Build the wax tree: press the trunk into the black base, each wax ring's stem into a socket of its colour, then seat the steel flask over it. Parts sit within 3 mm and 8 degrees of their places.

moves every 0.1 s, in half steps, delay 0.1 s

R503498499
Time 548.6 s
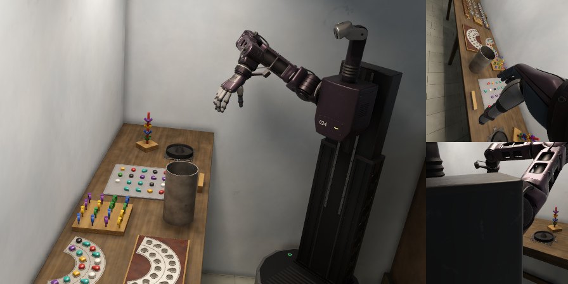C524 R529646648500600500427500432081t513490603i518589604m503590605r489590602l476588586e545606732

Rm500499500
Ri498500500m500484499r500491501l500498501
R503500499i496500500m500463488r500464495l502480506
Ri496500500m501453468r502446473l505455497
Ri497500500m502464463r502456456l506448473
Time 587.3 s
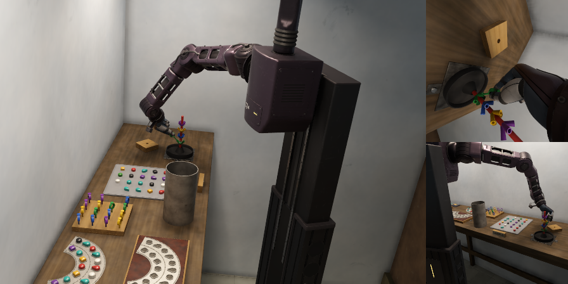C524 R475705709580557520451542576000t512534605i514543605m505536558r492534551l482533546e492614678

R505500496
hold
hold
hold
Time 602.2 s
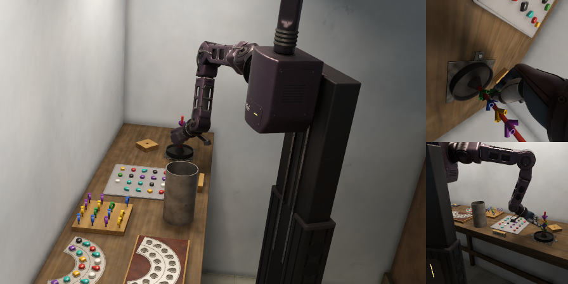C524 R484707701500544590415547477000t513533605i514543605m505536557r492535551l482533546e507611688

Rt501498500i500502501
Rt500496500i499504501
Rt500492499i499513501m500500501r500500501l500500501
R500500500i498514500m500500503r500500502
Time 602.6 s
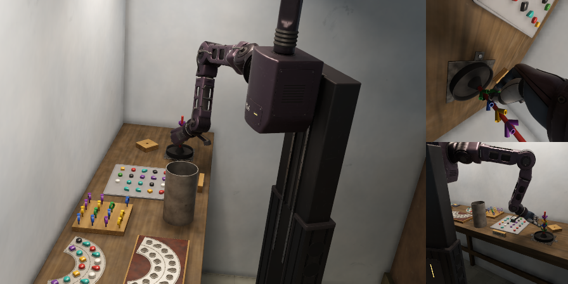C524 R484707701500544590415547477000t513530605i514543605m505536557r492535551l482533546e507611688

Rt500497499i499514498m500500504l500499502
Rt500501500i499507499m500500502l500499502
R500492488i500499500m500500502r499500502l500500501
R500480472i500496501l500500501
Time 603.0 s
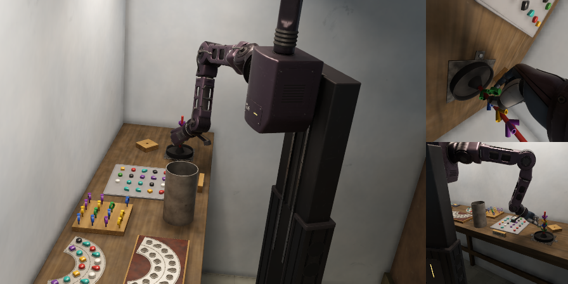C524 R484707702500544590415547477009t513525604i513557604m506536561r492535553l482532548e507611688

R495470451l500500501
R488464436496500500500
R472470424487500499500r500499501
R450486421475500500500i500499500
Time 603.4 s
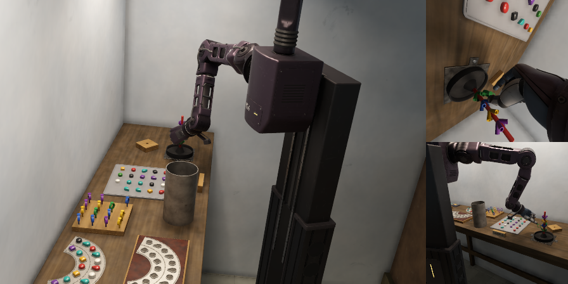C524 R483701692500546589415547476006t513526605i513553605m506536562r491535554l482532550e508608689

R433502419466498499500
R425510421462500499500
R424512418459500500500
R423512417459500500500
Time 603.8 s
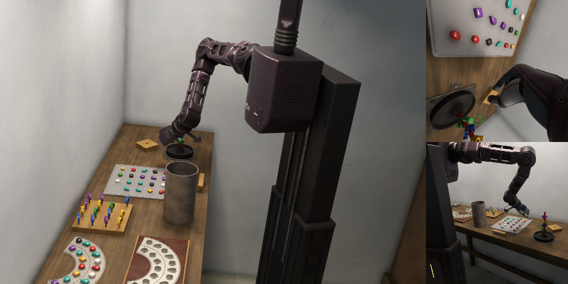C524 R472702679500562579415542467006t513526605i513552605m506536562r491534555l482532550e506608688

R426510412461502501500
R428508409462506502500
R433506400463510504500
R439504397467514506500
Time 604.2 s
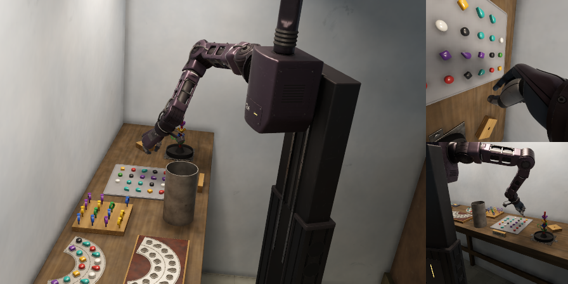C524 R458705662501580560415532459006t513526605i513552605m506536562r491534555l482532550e500611684

R446500392471518507500
R454496387474522509500
R461494382478528511500
R470490378482532511500
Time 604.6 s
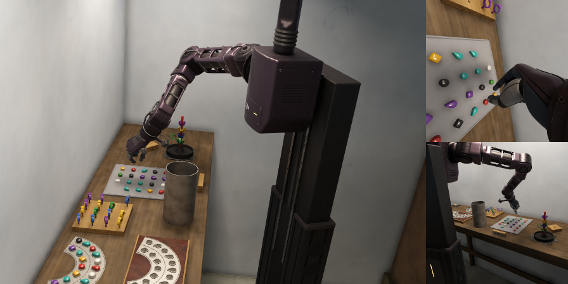C524 R446705639504591541408519466006t513526605i513552605m506536562r491534555l482532550e489618674

R478486373485536510500e447538427
R482484373487538511500e447538415
R485482372489540512500e450538405
R489484372491540511500e448528393
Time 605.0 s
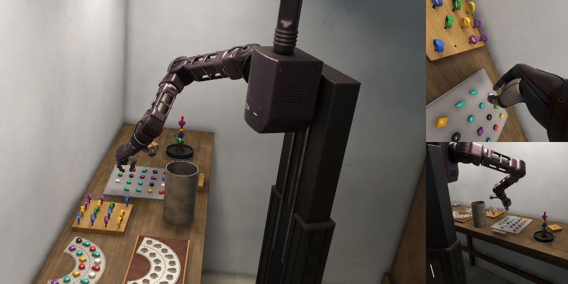C524 R441704618506595532402511484006t513526605i513552605m506536562r491534555l482532550e481624663

R493484370492540509500e428484367
R491484373492540509500e420444345
R487492385493538512500e437442343
R490512400494534510500e470472359
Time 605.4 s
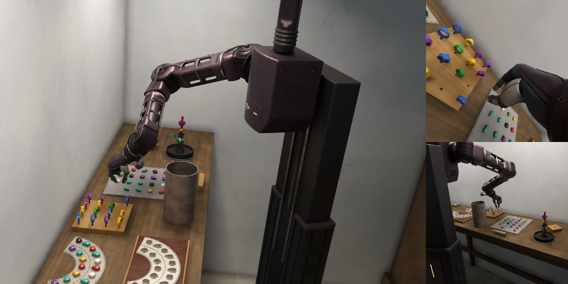C524 R439701591507597524401504513006t513526605i513552605m506536562r491534555l482532550e466620631

R495532428494524506500e492500392
R498540462496512502500e501508429
R501534489e502506464
R503518499
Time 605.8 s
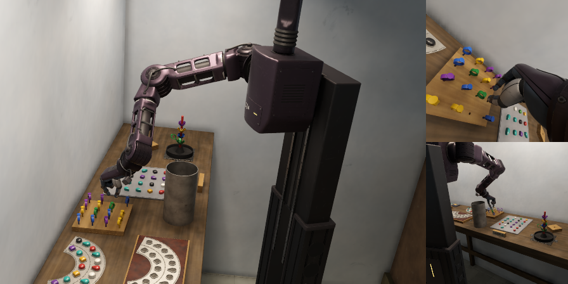C524 R437706579506598520404500527006t513526605i513552605m506536562r491534555l482532550e465620617

hold
hold
hold
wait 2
R504498500
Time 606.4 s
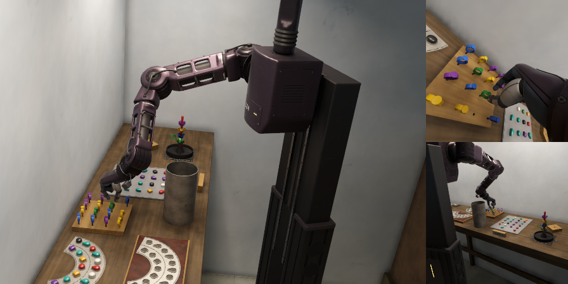C524 R437708579506598520404500527006t513526605i513552605m506536562r491534555l482532550e465621615

hold
R504498500
hold
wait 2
R501514498t499496500i499504500
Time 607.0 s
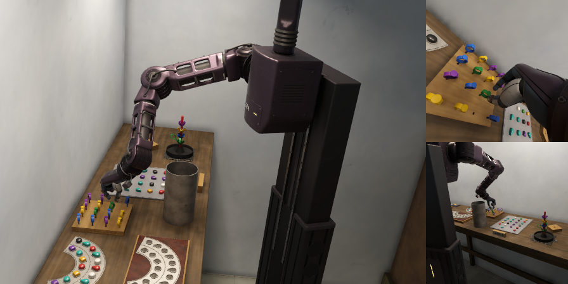C524 R437708579506598520404500527006t513526605i513552605m506536562r491534555l482532550e465621615

R500530500
R500538500
R500536500i500502500
R503522499
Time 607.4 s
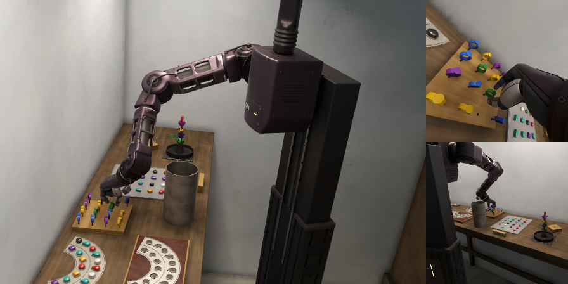C524 R437713579506598520404500527011t512522605i512556605m506536562r491534555l482532550e466624614

hold
R503500499
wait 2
Rt500507500i500495500
hold
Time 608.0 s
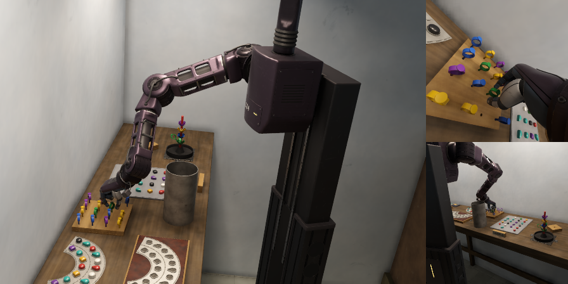C524 R437715579506598520404500527011t512522605i513556605m506536562r491534555l482532550e467626614

Rt500507500i500494500
Rt501506500i501494500
Rt500506500i501494500
Rt500506500i501494500
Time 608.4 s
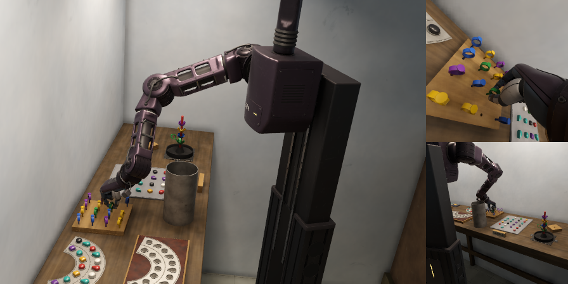C524 R437715579506598520404500527001t513530605i513550606m506536562r491534555l482532550e467626614

Rt500505499i501494499
Rt500505499
R503492499t501506498i501494498m500500498r500500498l501501499
R503480499l501501498
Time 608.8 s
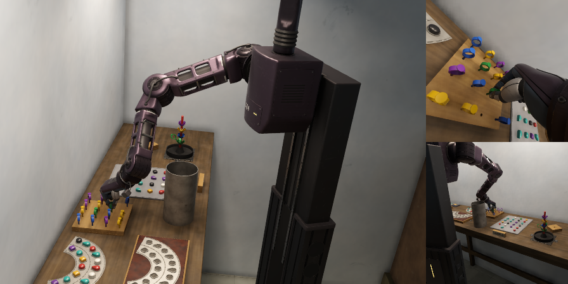C524 R437715579506598520404500527000t513535605i514545606m506536562r491534555l482532550e467626614

R501466498m500500497r500500497
R501454498l500500498e487464511
R501452498t500505498m500500498r500501498
R503458499
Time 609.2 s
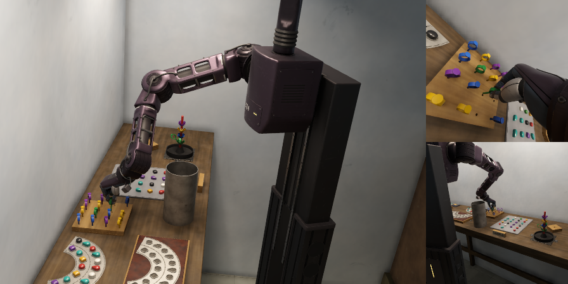C524 R437709579506598520404500527000t513536605i514545606m506536559r491534552l482533547e465620616

R503472499
R503484499
Rl500501499
hold
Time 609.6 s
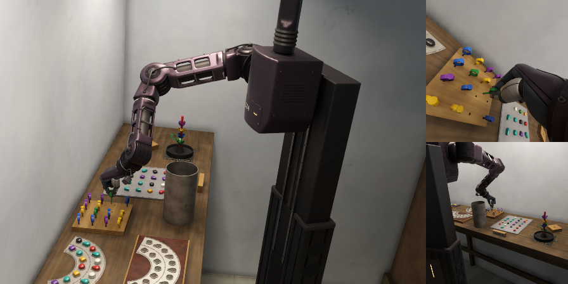C524 R437704579506598520404500527000t512536604i514545606m506536558r491535551l482533547e464618617

hold
R503482506500502500500e494474503
R505464519499506497500e489456512
R512462553497514494500e490450547
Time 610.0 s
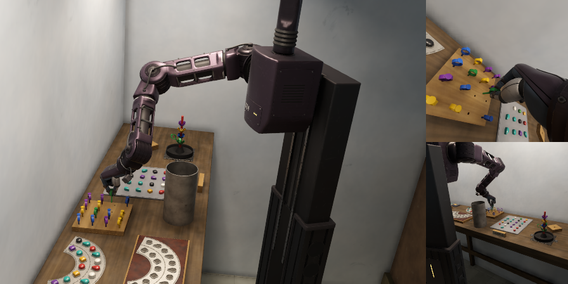C524 R437701581506598520404501528000t512536604i514545606m506536558r491535551l482534546e463614618

R518474586493522487500e497462583
R523486614491528483500e506474607
R526490625490532481500e516478615
R527492628493532480500e525478615
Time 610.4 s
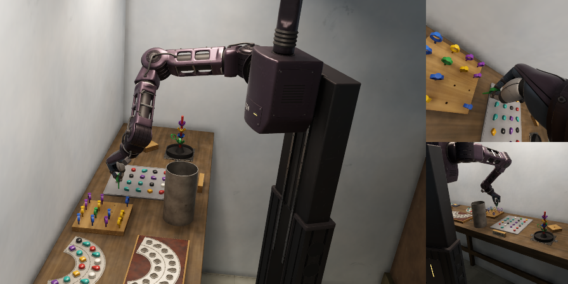C524 R441698600519597512411512543000t512536604i514545606m506536558r491535551l482534546e464608636

R527492623493532480500e537488617
R526494625492532482500e545488615
R527494628490532481500
R527494628490530481500
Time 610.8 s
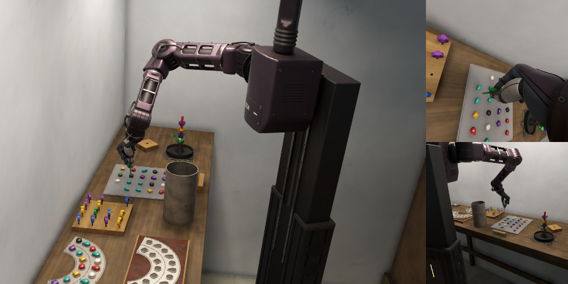C524 R446697621531595503422523558000t512536604i514545606m506536558r491535551l482534546e469606652

R526494625492530482500
R526494625492532482500
R525494627492532482500
R527494628490532481500
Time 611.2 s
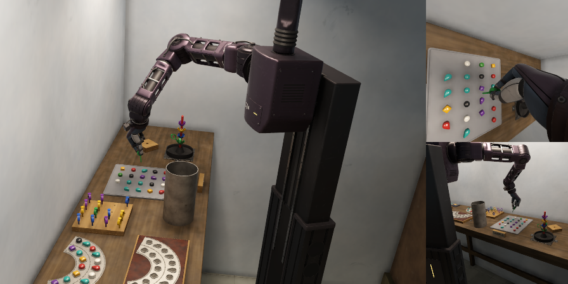C524 R452695647542590487441538572000t512536604i514545606m506536558r491535551l482534546e484603673

R527494628492532482500
R527494628492530482500
R525494627492530482500
R528494626492530482500
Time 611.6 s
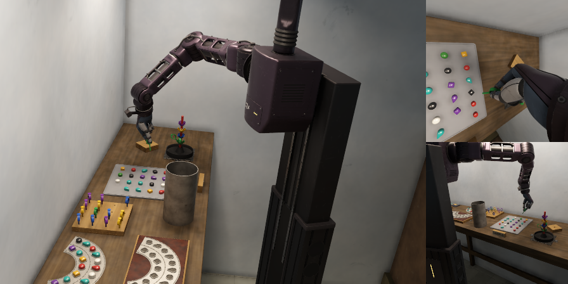C524 R457694671549583472462549579000t512536604i514545606m506536558r491535551l482534546e495603682

R529496624492532482500
R532496626492532482500
R536498624492530486500
R543498619491528492500
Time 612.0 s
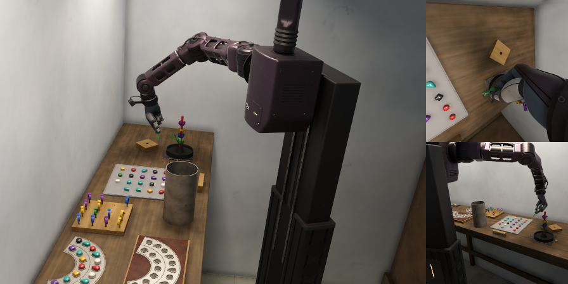C524 R462693692551575459483556581000t512536604i514545606m506536558r491535551l482534546e498604684

R552502615489526499500
R565504605490524506500
R572508591491520516500
R579514577493518521500
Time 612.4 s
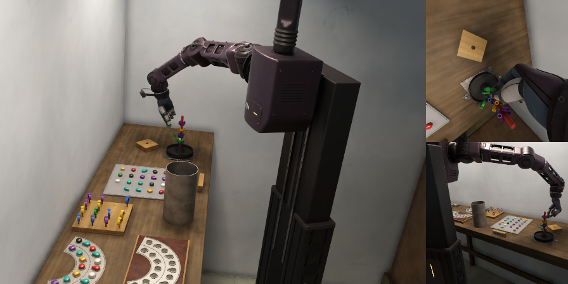C524 R474695715541572444496563578000t512536604i514545606m506536558r491535551l482534546e501609685

R576520561494514522500
R554526530496510516500
R527526501
R508520486
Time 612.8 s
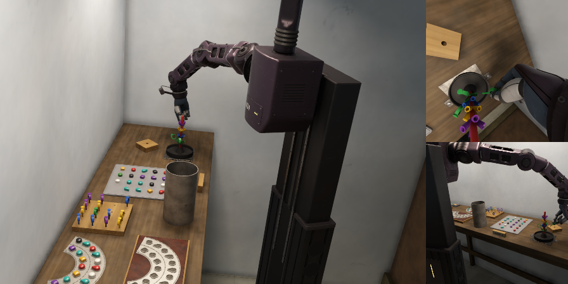C524 R484699723528574439495565576000t512536604i514545606m506536558r491535551l482534546e506611687

hold
R501500494502500501500
hold
hold
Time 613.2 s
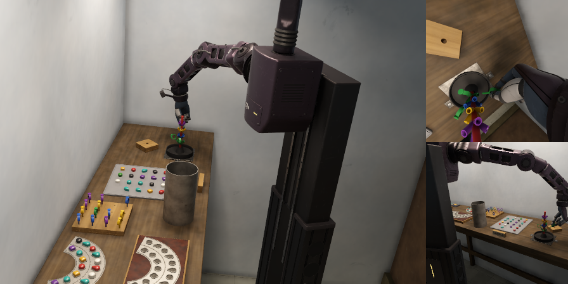C524 R485701722528574439495564576000t512536604i514545606m506536558r491535551l482534546e506611688

hold
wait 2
R498496492
hold
hold
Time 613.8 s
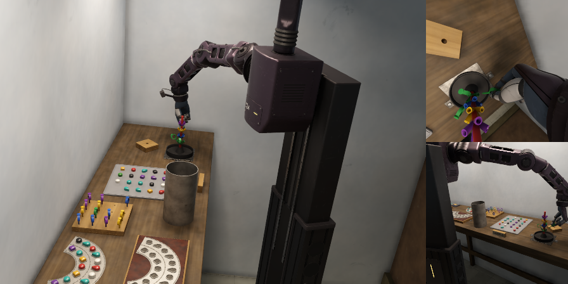C524 R484701722528574439495565576000t512536604i514545606m506536558r491535551l482534546e506611688

hold
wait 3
R498502487498500499500
R497506480498498496500
R499508481
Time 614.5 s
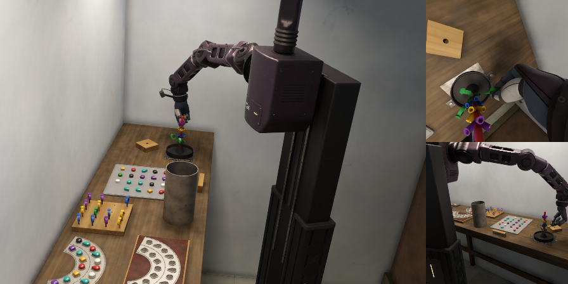C524 R484701721528574439495565576000t512536604i514545606m506536558r491535551l482534546e506611688

R503510486
R508512491
R508512491
R503508490
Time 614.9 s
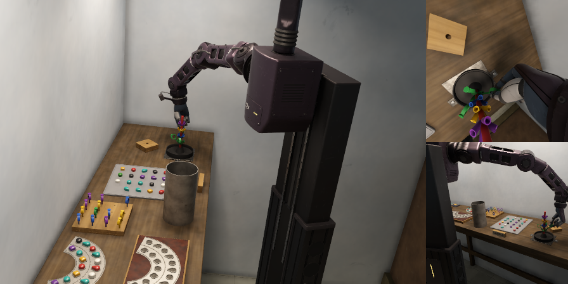C524 R485704719529573438495565575000t512536604i514545606m506536558r491535551l482534546e506612687

R500506488
R499502490
hold
hold
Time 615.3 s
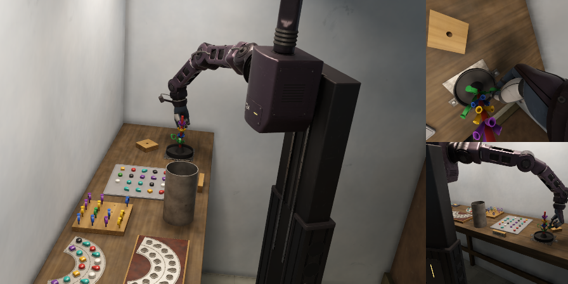C524 R484705718530573438495566575000t512536604i514545606m506536558r491535551l482534546e505612687

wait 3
R500504491
R502510485
R502510485
hold
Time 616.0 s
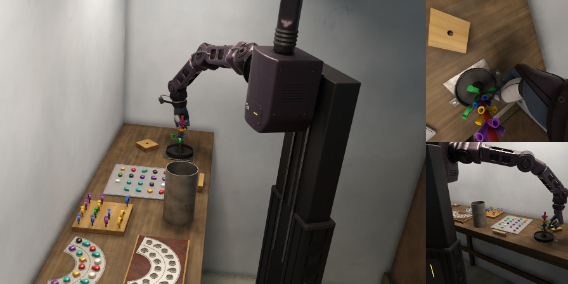C524 R484706716529573438495565575000t512536604i514545606m506536558r491535551l482534546e505613687

hold
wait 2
Rt501504499i500496499l501500500
Rt501499500i500501500m500500502r500500501l500500501
Rt500493500i499506500m500500504r500499503l500500502
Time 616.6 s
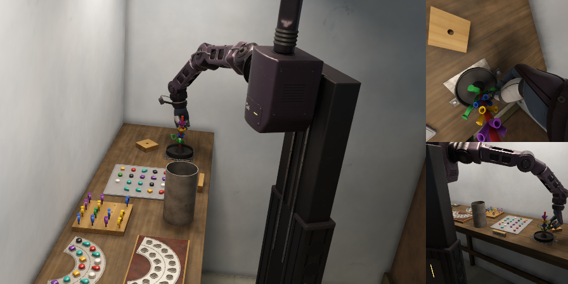C524 R485706716529573439495565575000t512535604i514544606m506536558r491535551l482534546e505613687

Rt500492500i499508500
Rt500493500i499508500r500499503
R500498496i499507500r500500502l500500501
Rt500496500i499502500
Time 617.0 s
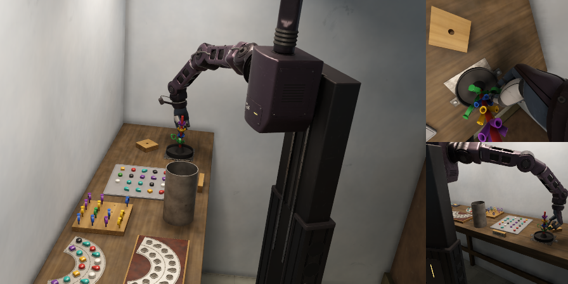C524 R484707716530573438495566575002t512529604i513552605m506536562r491534555l482534548e505613687

hold
R498488503t500496501i500499500
R496474516t500496501
R485458522503500499500
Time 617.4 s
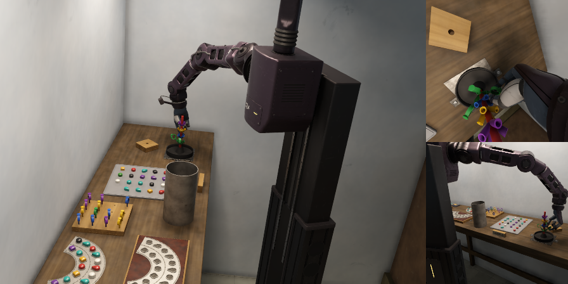C524 R484706716530573438495566575005t513528604i513553605m506536562r491534555l481534549e505613687

R470450520509502496500t501500500
R450458495516504493500t500501500
R431476459523506488500
R420492427528506486500
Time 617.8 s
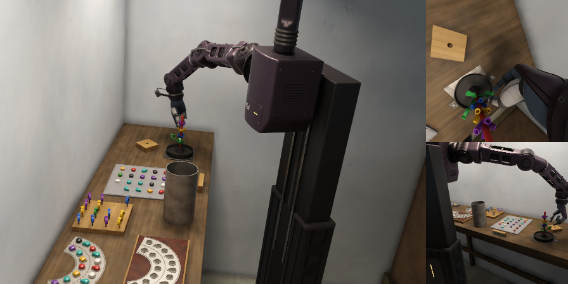C524 R479698720531575442498562578007t513526605i513553605m506536562r491534555l481534549e504610687

R417498412530502487500
R422500403529496493500
R428500395525492496500
R438500387521486500500
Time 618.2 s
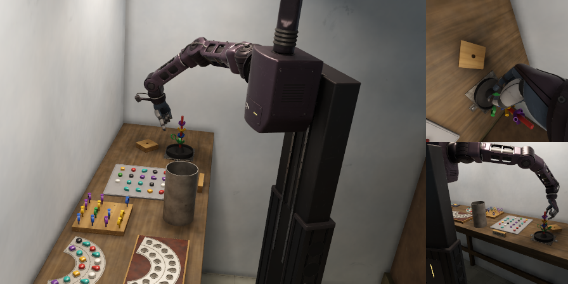C524 R464698706536582456503547588006t513526605i513553605m506536562r491534555l481534549e498608684

R448500381517480503500
R458500375512472507500
R466498373508468509500
R472498371507466511500
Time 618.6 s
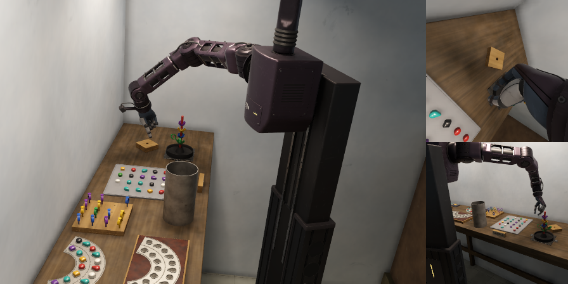C524 R452698682540588473488535593006t513526605i513553605m506536562r491534555l481534549e490608678

R473498372505464512500
R474498371505464512500
R475498369505462512500
R477500370505464512500
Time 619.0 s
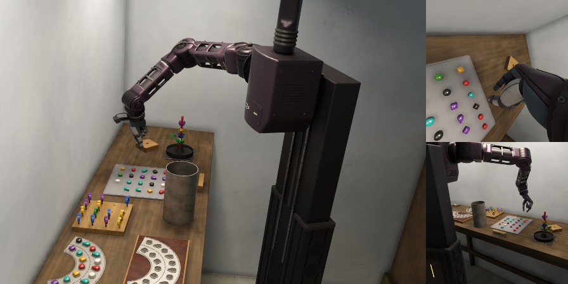C524 R446698658538591486464529589006t513526605i513553605m506536562r491534555l481534549e483609671

R476500372505464512500e450504437
R474500371505464512500e443496422
R474498371505462512500e444496413
R476498372505462512500e452502413
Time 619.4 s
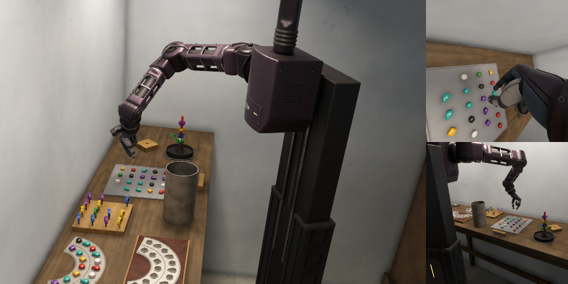C524 R441698634533595497441522578006t513526605i513553605m506536562r491534555l481534549e472609657

R476498372505462512500e458508407
R476498372505464512500e462500400
R476498372505464512500e468500394
R476498372505464512500e475504394
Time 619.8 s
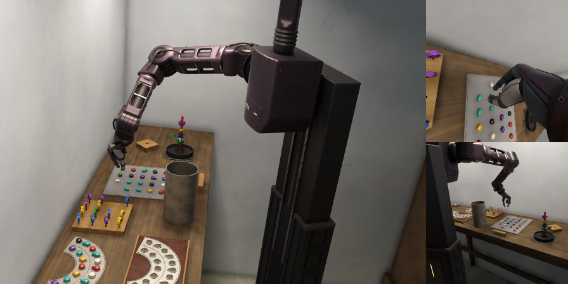C524 R436698613526596507425516564006t513526605i513553605m506536562r491534555l481534549e466610643

R476498372505462512500e485510397
R478498373505462512500e493514399
R479498371505462512500e500516399
R482510382505466512500e508524404
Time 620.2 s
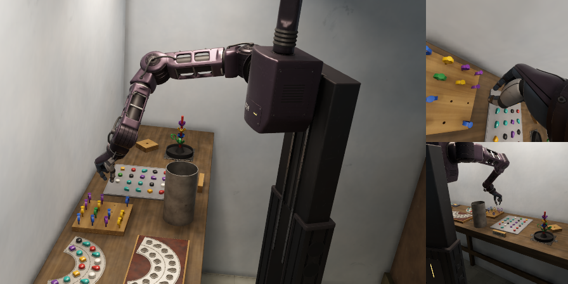C524 R431698589516598515410508544006t513526605i513553605m506536562r491534555l481534549e463611623

R484530399503472511500e517540413
R488544431502480508500e522550437
R495548465
R499536490
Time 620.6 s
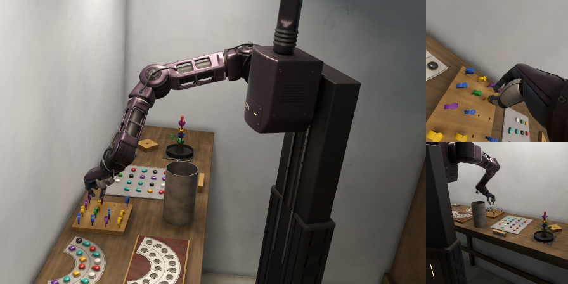C524 R427703570507598520403501526006t513526605i513553605m506536562r491534555l481534549e465618606

R502520501
hold
hold
hold
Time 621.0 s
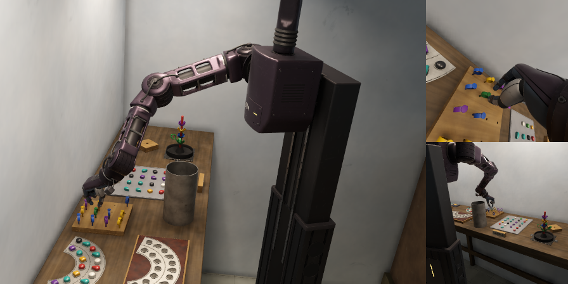C524 R426708569506598520403500525006t513526605i513553605m506536562r491534555l481534549e467623604

hold
hold
R504498500
R505498503
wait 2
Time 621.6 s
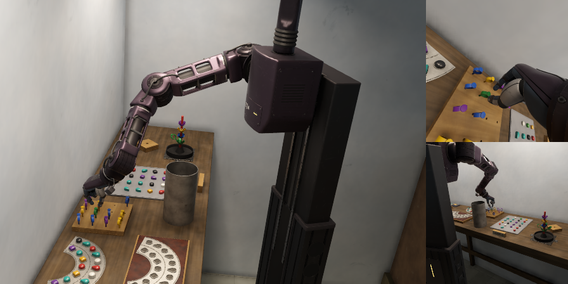C524 R426708569505598520403500525006t513526605i513553605m506536562r491534555l481534549e467622604

hold
R503514499t500496500i500504500
R503528499
R503538499
R503536499e518538496
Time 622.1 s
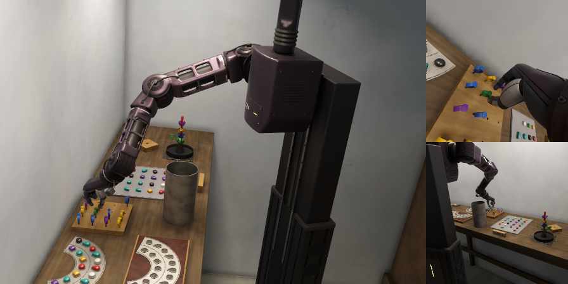C524 R426710569505598520403500525010t512524605i513555605m506536562r491534555l481534549e468624604

R502524501
hold
hold
hold
